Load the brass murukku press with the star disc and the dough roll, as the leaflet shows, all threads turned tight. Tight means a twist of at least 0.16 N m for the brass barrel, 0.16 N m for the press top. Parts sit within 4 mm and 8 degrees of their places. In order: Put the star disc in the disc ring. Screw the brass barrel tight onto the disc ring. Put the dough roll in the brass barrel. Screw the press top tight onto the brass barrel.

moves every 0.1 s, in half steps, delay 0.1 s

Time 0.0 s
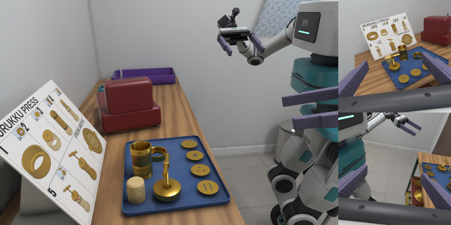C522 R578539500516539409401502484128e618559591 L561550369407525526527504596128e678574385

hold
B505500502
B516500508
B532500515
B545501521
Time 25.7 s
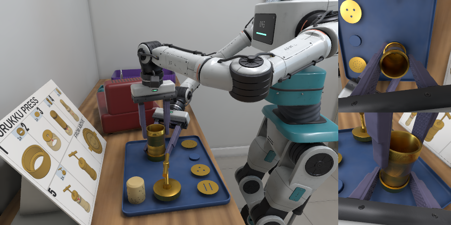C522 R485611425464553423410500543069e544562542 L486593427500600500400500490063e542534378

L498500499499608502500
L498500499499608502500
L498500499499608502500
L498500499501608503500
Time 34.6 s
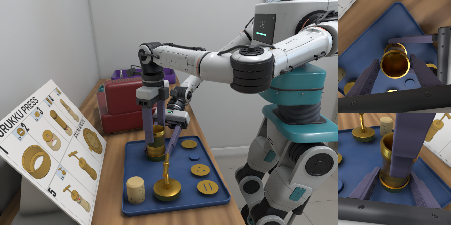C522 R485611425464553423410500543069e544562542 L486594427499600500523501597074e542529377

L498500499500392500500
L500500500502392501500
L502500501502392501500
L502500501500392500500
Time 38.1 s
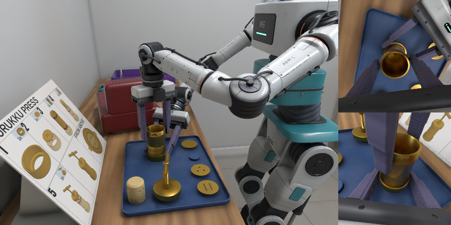C522 R485611425464553423410500543069e544562542 L486594427499600500584501554067e544546383

hold
L500500500500508500500
L500500500500546500494
L500500500500588500500
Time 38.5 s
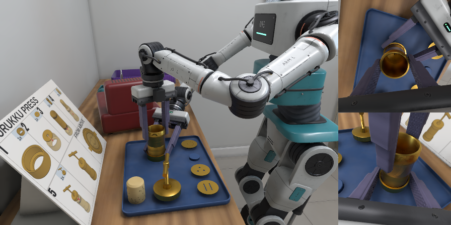C522 R485611425464553423410500543069e545562542 L486594427499600500591501541064e544545383

L500500500500606500500
L500500500500608500500e499480487
L500500500500610500500
L500500500500610500500
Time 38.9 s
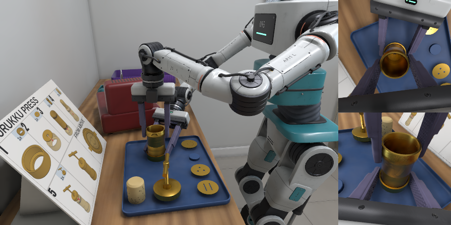C522 R485611425464553423410500543069e545562542 L486594427499600501596501472064e543542381

L500500500500608500500
L500500500500608500500
L501500498499610502500
L501500498499610502500e498482492
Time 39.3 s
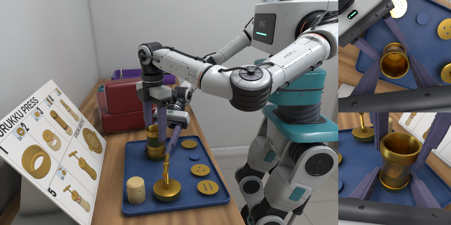C522 R485611425464553423410500543069e545562542 L486594427500600501534501406064e543539380

L500500500497610501500
L500500500497602501500
L500500500500566500500
L500500500500526500500
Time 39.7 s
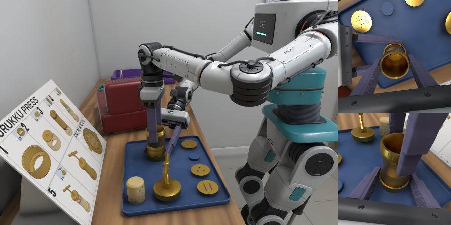C522 R484611425462553424410500544069e545563542 L486594427500600500471500404063e543537379

hold
hold
L500500500500504500513
hold
hold
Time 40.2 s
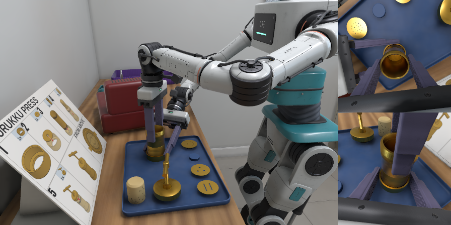C522 R484611425462553424411500545069e545563542 L486594427500600500468500405063e543537379

hold
hold
hold
hold
hold
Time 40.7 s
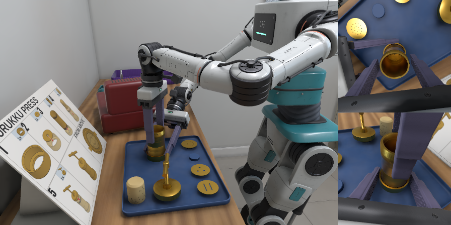C522 R485611425464553423410500543069e544562542 L486594427500600500466500406076e543537379

L501468498
L499442497500496500478
L498450492501484503500
L497474486499472504500
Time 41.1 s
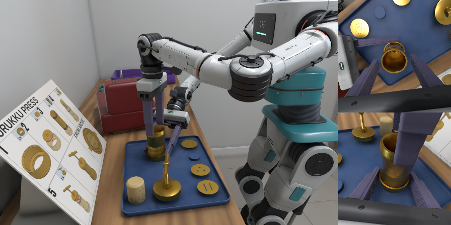C522 R485611425464553423410500543069e545562542 L485585426499600500471500404072e542533378

L497488483498464506500
L494492484498462506500
L495494482499462504500e506492487
L496494481501462506500e507494486
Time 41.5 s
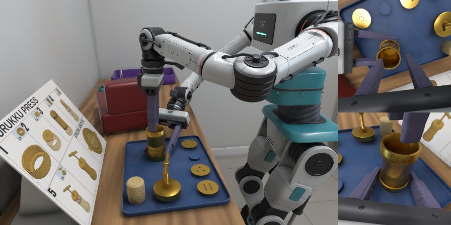C522 R485611425464553423410500543069e545562542 L484583423495600498499498400054e543533376

L495494482500464507500
L495496482500464507500
L495498482503462507500
L497498483503462507500
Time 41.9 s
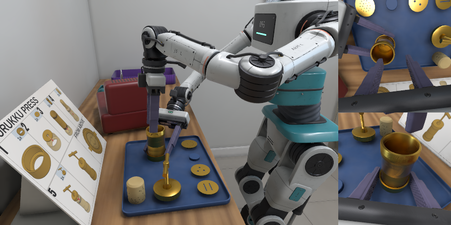C522 R485611425464553423410500543069e545562542 L483582419490599497527500404054e546533373

L497498483503464507500
L495498482503464507500
L496498481503464507500
L495498482503464507500
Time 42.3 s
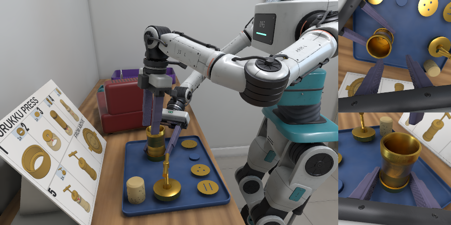C522 R485611425464553423410500543069e544562542 L483582415486599496553504415054e548534371

L495498482503464507500
L495498482504464508500
L495498482504464508500
L497500483504464508500
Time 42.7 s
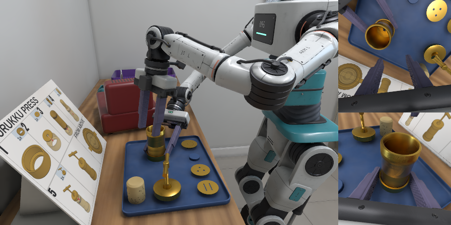C522 R485611425464553423410500543069e544562542 L481581411482598494574510433054e550536369

L495500482504464508500
L495500482506464509500e512498486
L495500482506464509500
L498498482507464507500
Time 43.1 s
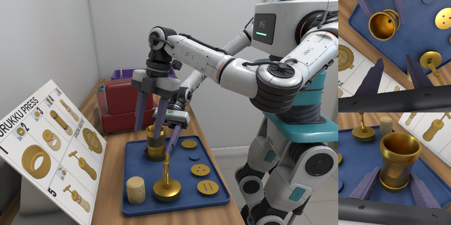C522 R485611425464553423410500543069e544562542 L480581407477597493588518457054e552536366

L497500483507464507500
L495500482508464510500
L495500482508464510500
L496500481509464508500
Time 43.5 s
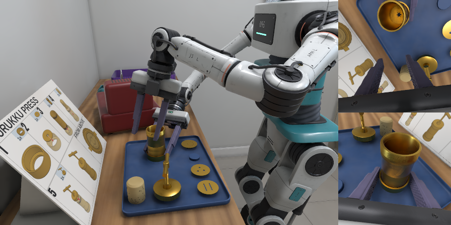C522 R485611425464553423410500543069e544562542 L479581403473596492595526484054e555538364

L495500482509466508500
L495502482509466508500
L495500482509464508500
L497500483508464510500
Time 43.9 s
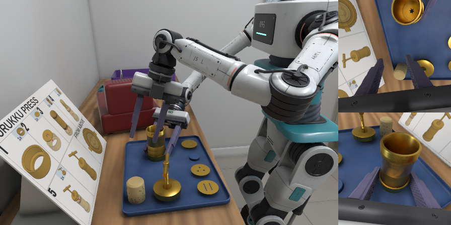C522 R485611425464553423410500543069e544562542 L478581399469595491594532512054e557539363

L495502482509466511500
L495502482510466510500
L495502482510466510500
L497502483510466510500
